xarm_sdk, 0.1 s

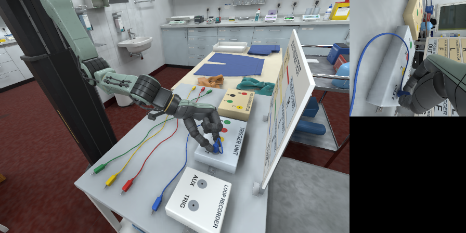R 801 -110 67, 67 -35 -66, 44 90 -2, 3, tips 21 40 149, 22 70 151, 8 54 75, -14 52 67. Base. Camera 883 -455 433, -42 69 -59, 88 47 -8
arm.set_servo_cartesian([800.8, -110.3, 66.5, -177.9, 49.0, 155.4])
arm.set_gripper_position(24)
arm.move_thumb(21.3, 39.9, 148.9)
arm.move_index(22.0, 70.3, 150.8)
arm.move_middle(7.9, 54.3, 75.4)
arm.move_ring(-14.0, 52.2, 67.0)
base.move(0.0, 0.0, 0.0)

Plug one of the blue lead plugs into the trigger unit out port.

arm.set_servo_cartesian([801.1, -110.5, 65.4, -177.7, 48.9, 155.5])
arm.move_thumb(21.3, 39.9, 147.9)
arm.move_index(22.5, 70.8, 150.7)
arm.move_middle(7.8, 53.5, 76.0)
arm.move_ring(-14.2, 51.4, 66.7)
